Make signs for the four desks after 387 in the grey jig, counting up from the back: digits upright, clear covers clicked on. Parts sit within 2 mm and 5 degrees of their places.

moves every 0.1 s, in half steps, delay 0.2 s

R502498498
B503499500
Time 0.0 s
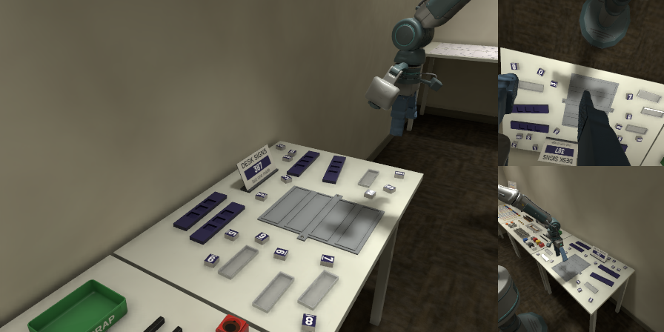C527 R599604504500600501440500420090e646477449

B512495500
B524491500
B535486500
R498500502 B545482501
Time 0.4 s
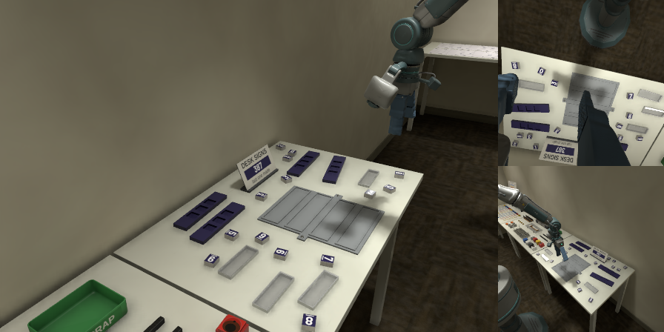C527 R596604508500600501440501420090e643477454

B553479501
B559477501
B562476500
B563475500
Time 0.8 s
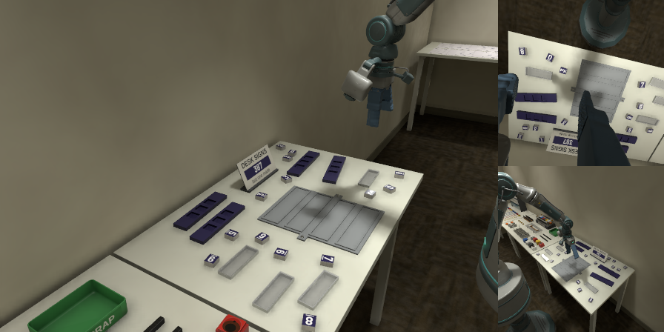C527 R584604527500600501440500420090e631477473

B561476500
B556478501
B549481501
B540485501
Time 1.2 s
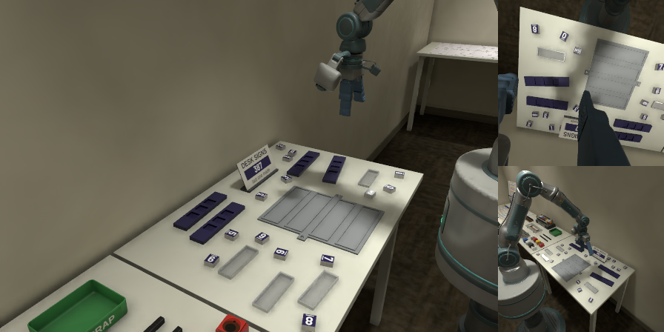C527 R569604551500600500441500420090e617477495

B529489500
B517493500
hold
hold
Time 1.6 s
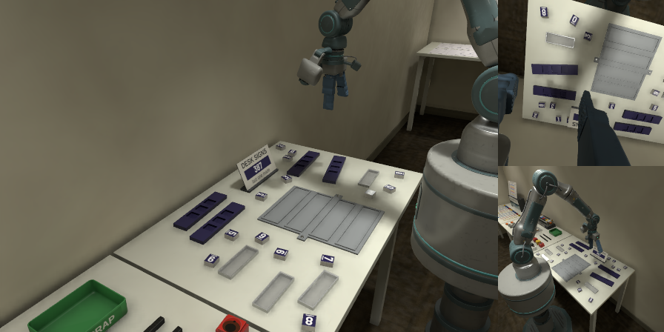C527 R562604562500600500441500420090e609477507

hold
hold
hold
hold
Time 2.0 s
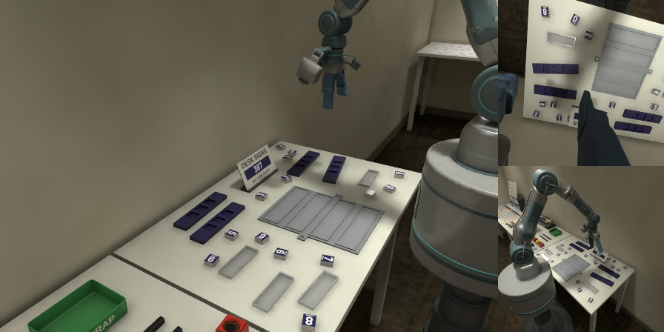C527 R562604562500600501441500420090e609477507

hold
R500498502500494500466
R500498508500486500500
R498498519498472500500
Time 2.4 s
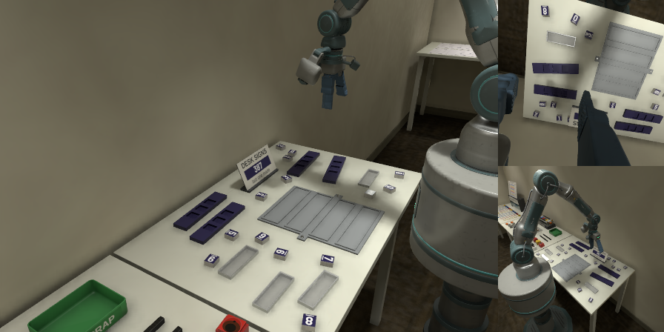C527 R562604562500600500442500419090e609477507

R494498530497458503500
R493500542497438503500
R491504555497424503500
R490508559496416501500
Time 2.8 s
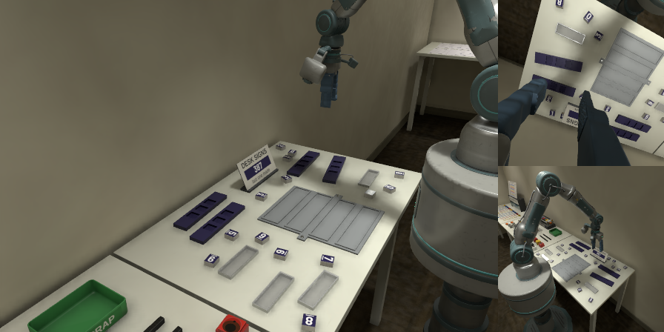C527 R561604568499600498468498405056e608480512

R491512561494412499500
R491516561496412499500
R491520561496412499500
R490522559496414499500
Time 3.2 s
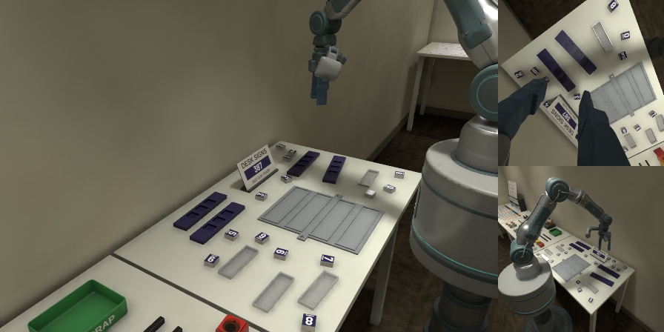C527 R559607582502600494529494405056e604488522

R491524555498420498500
R493522544500434498500
R495516532500448498500
R496510521500464498500
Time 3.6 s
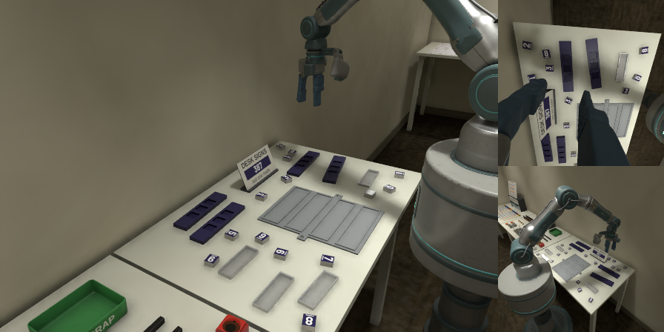C527 R557613593507600493576491435056e599498531

R497506513502478500500
R499504506502488500500
R498500502502494500500
hold
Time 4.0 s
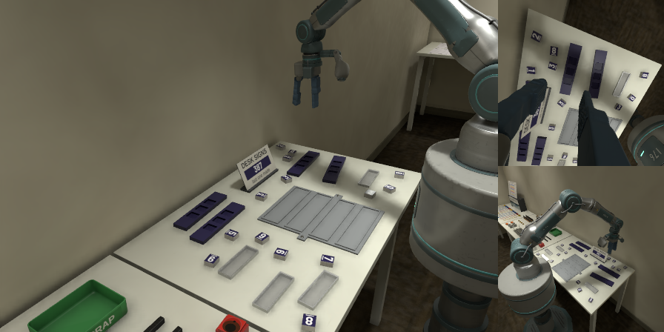C527 R556615597509599495587490451056e597501533

R500496498500498500500
hold
hold
hold
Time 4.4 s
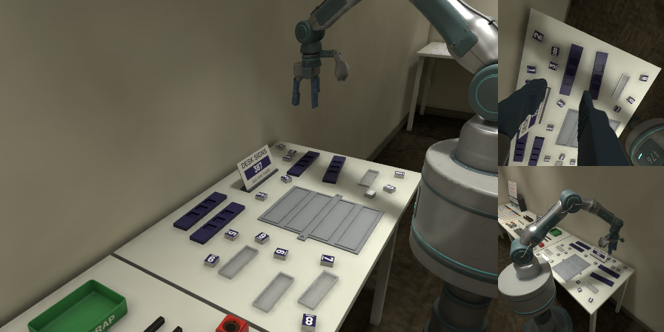C527 R556615598509599495587489453056e597502533

hold
R501496496
R503494493
hold
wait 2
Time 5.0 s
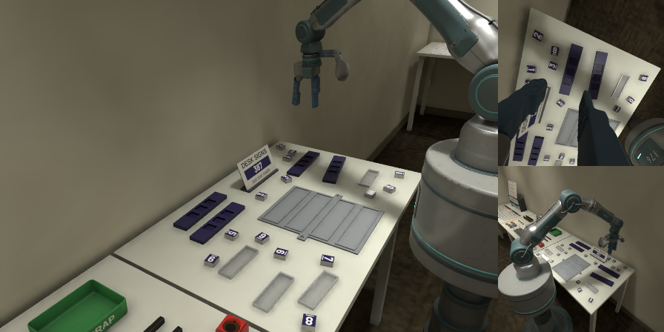C527 R556614597509599495587489453056e597501533

R500498498
R500502498
R499512496e497520503
R501526496e497534503
R501538496e497546503
R502544498e497550505
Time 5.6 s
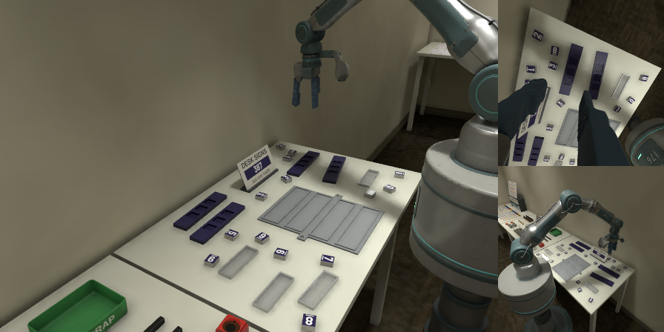C527 R556617597509599495587489453056e597504533

R500548498e495552505
R500544498e497550505
R500538498e497548503
R502538498e498546502
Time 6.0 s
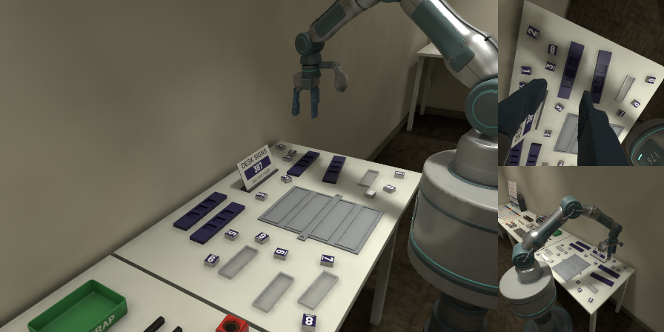C527 R556627597509599495587489453056e597514534

R502540498e497546503
R502538498e497546503
R499536496e498546500
R499538496e498548500
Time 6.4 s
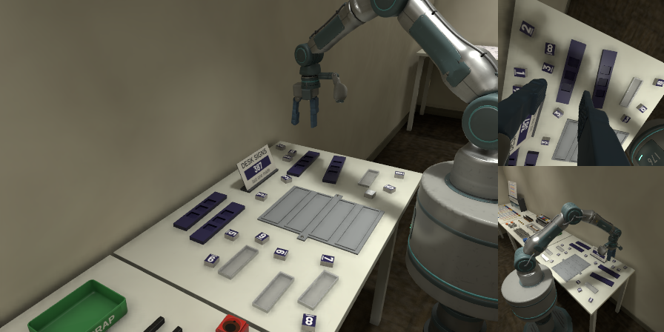C527 R556635597509599495587489453056e597522534

R502540498e497550503
R502540498e497548503
R502538498e497546503
R499538496e497546503
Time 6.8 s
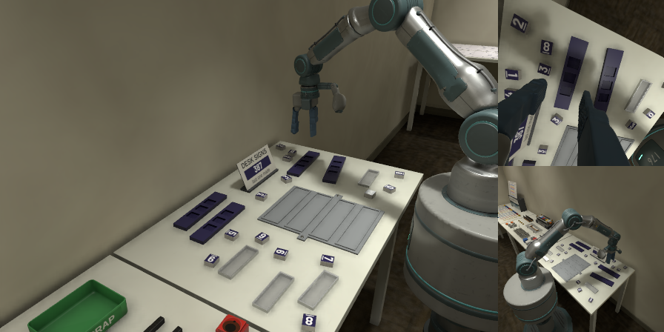C527 R556644597509599495587489453056e597531534

R500538498e497546503
R500538498e497546503
R502536498e498544502
R502534498e498544500
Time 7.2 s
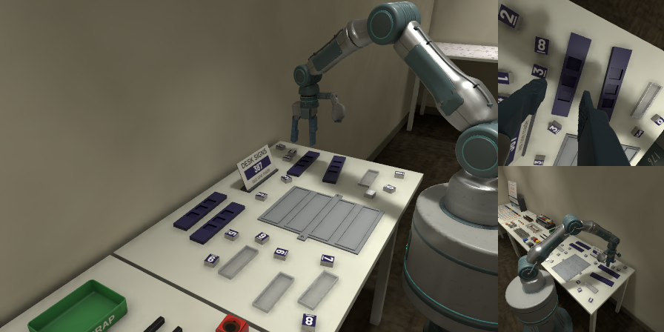C527 R556653597509599495587489453056e597540534

R502530498e500544500
R500520498e500536500
R500508498
hold
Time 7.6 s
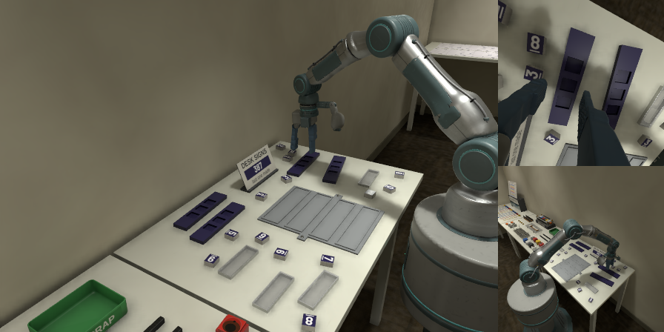C527 R556660597509599495587489453056e597547533

hold
hold
hold
hold
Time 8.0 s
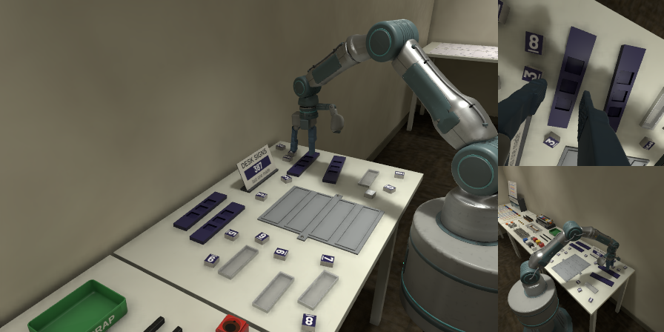C527 R556661597509599495587489453056e597548533

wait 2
R503510497
R505524497500502500500
R505538497
R504542499
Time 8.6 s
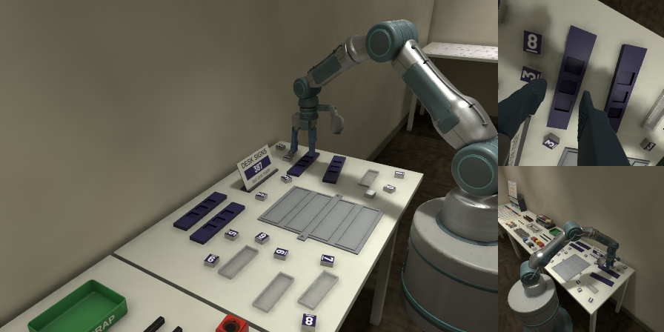C527 R557663597509599495587489452056e597549534

R503536497
R503524497
R502510498502500500500
R502504498
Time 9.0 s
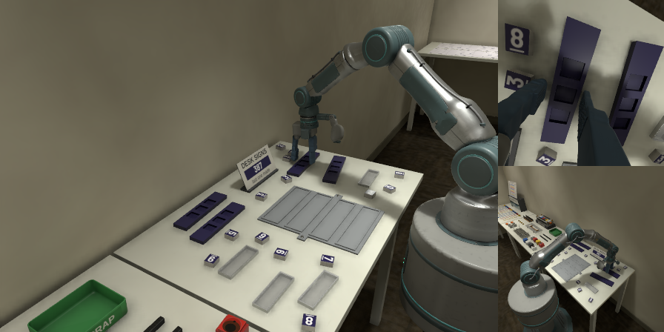C527 R557671597509599494587489452056e596552536

hold
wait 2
R500498498500500500483
R498498498
hold
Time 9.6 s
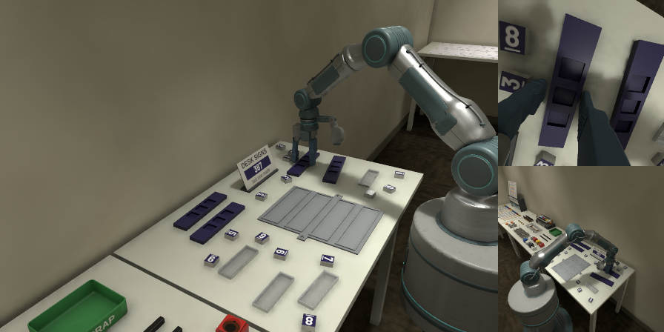C527 R557672597509599495587489452056e595552536

R498496498
hold
hold
hold
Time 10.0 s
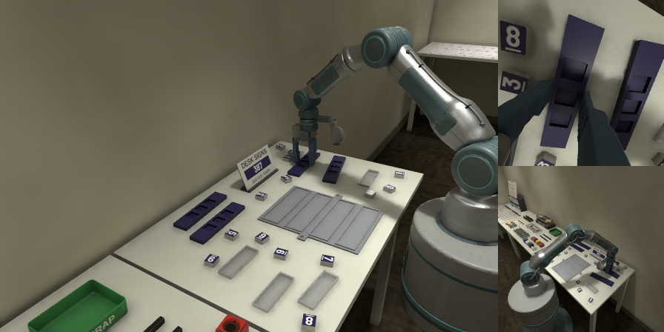C527 R557672597510599495587489452047e595553536

R500496498500500502490
R500494498
R502486498
R501474496
R497454488
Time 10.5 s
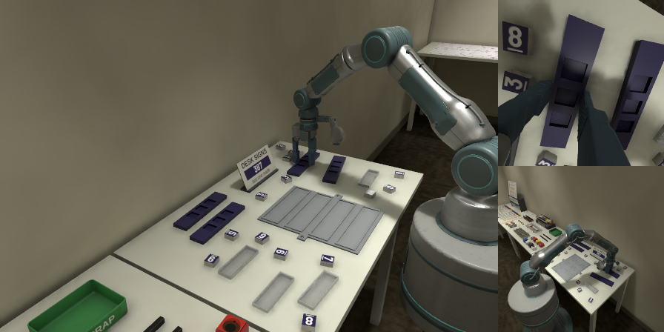C527 R557671597509599495587490452047e596552536

R492438473
R483430438500502500500
R473436405500504500500
R466456381
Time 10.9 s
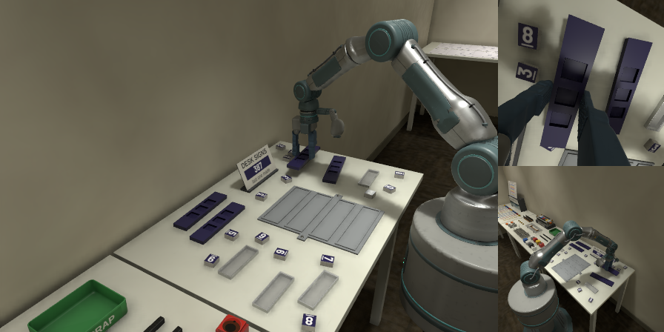C527 R555660592508600495587490451047e597544530

R463476369500502502500
R462490363498504502500
R462494363498504502500
R461500365498504502500
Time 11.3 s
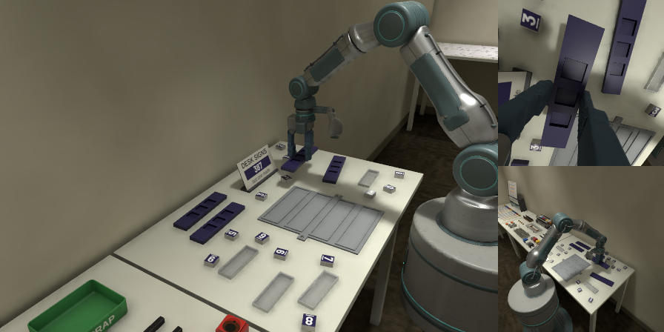C527 R547654566508600496586491449047e596533514

R461506365
R463514367498502502500
R465524375498502502500
R472534400498504502500
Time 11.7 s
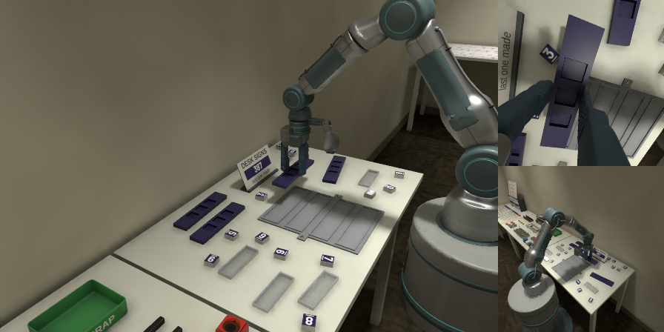C527 R539656538506600496585492448047e594528501

R480542429
R490542461
R497534486
R502522498
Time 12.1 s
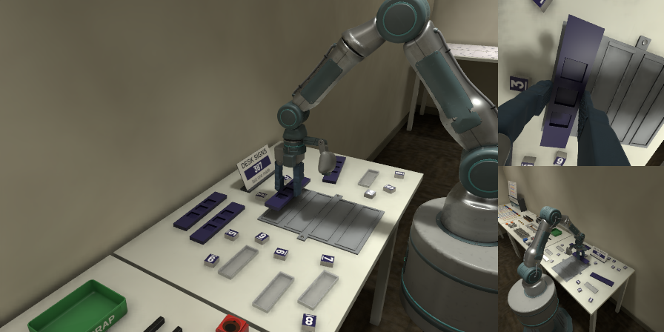C527 R534664522506600496584493446047e588530496

R502510500
R502502500
hold
hold
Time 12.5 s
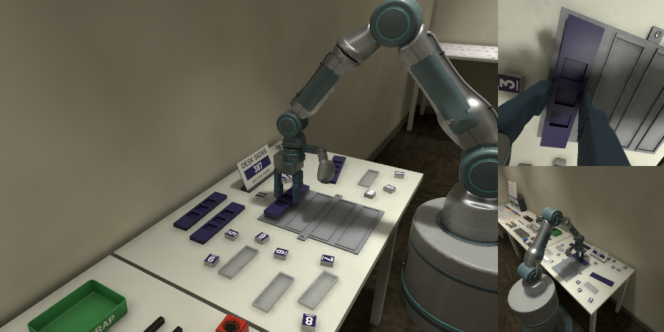C527 R534668522505600495584493446047e586531497

hold
R502498500500500502500
R503498503
hold
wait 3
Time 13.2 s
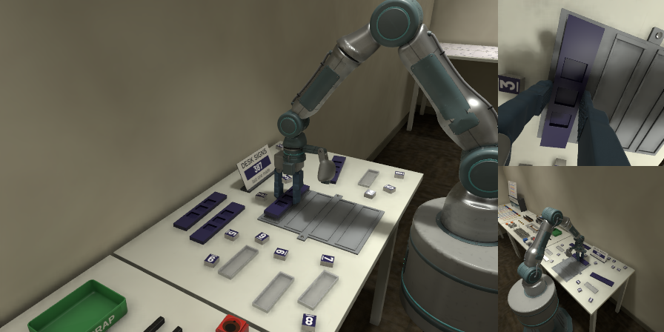C527 R534668523505600495584493446047e587531497

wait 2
R500502498
R497508497
R500508498
R502504500
R506500501
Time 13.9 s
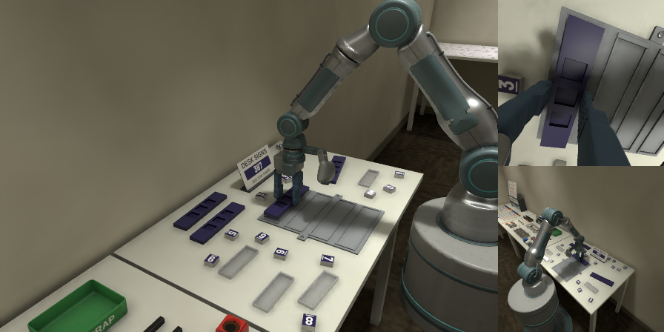C527 R534669522505600495584493446047e585532497

R506498501
R506496501500498500500
R506498501500498498500
R504498499499500496500
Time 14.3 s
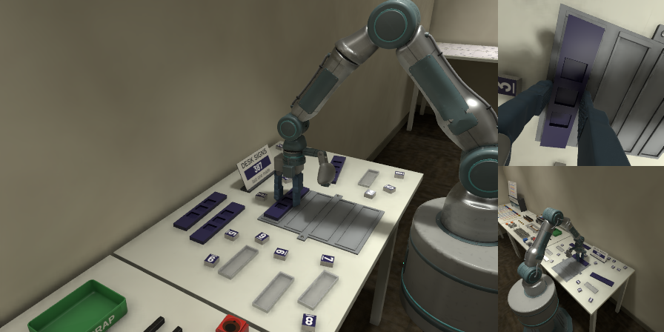C527 R534670523505600495584494446047e586532497

R502500500499500494500
hold
R500502498499500496500
hold
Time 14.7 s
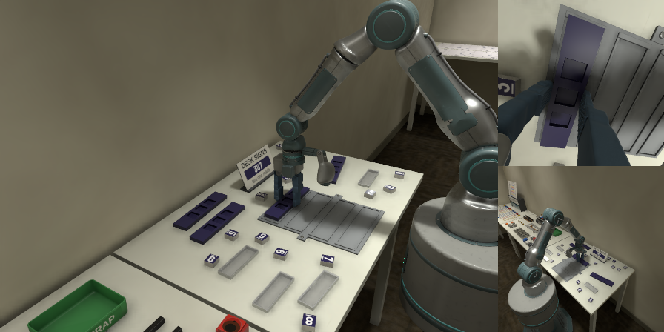C527 R535670523508600495584491447047e584533498

hold
hold
R502500500498500498510
R502500500498500498507
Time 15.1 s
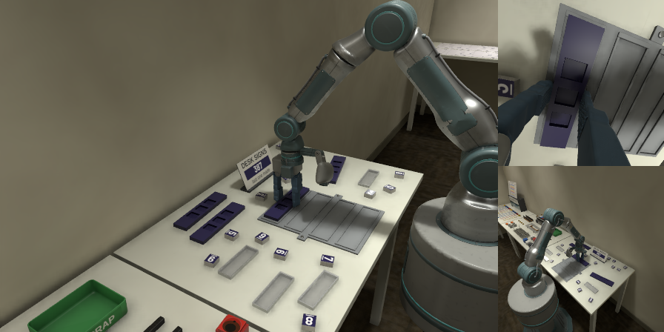C527 R534670522508600495584490446047e584534498

hold
hold
hold
hold
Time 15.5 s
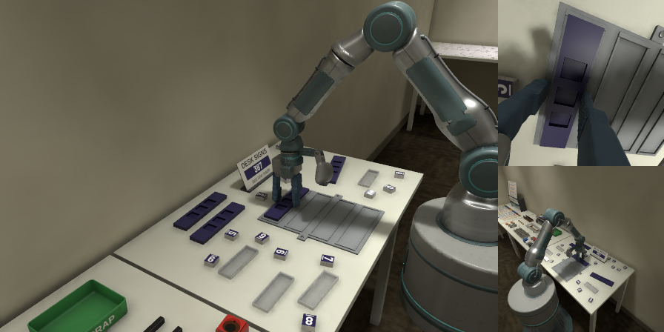C527 R534671522509599494584489446054e583534498

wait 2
R502486498
R504472499
R511452502500498502500
R524440509
R557438527500498500500
R589446544500496498500
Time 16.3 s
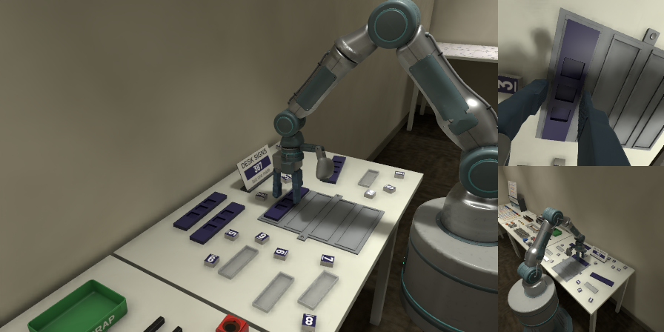C527 R536664523508599494584490447054e589529496

R617462557500494498500
R630476562500492498500
R634486563500492498500
R634490563500494498500
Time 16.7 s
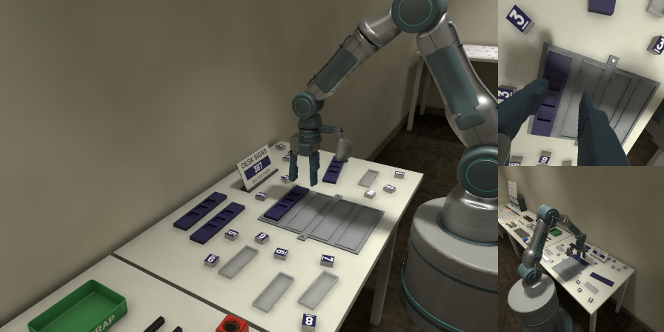C527 R555655532509599494586489450054e604521498

R635492565502494498500
R635496565501492496500
R633498565501492496500
R633502565501494496500
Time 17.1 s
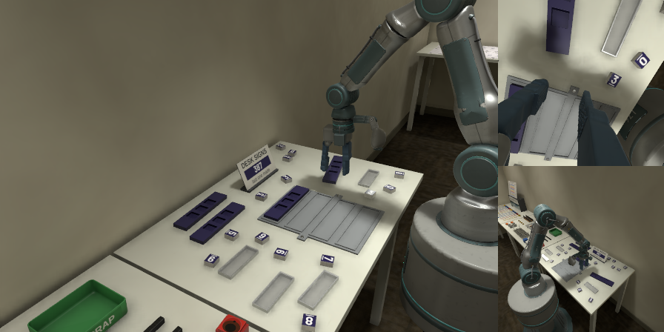C527 R582653545509599494588489454054e618517501

R634506563501494496500
R634510563501492496500
R632516563502492498500
R626522561502494498500
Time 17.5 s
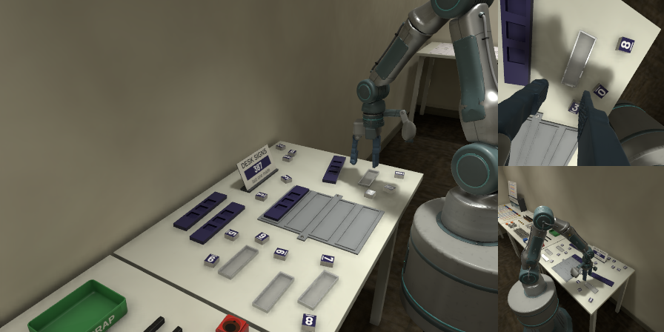C527 R610654559511599494590487459054e628518507

R607532550501494496500
R582540538
R548538524
R525532513502498498500
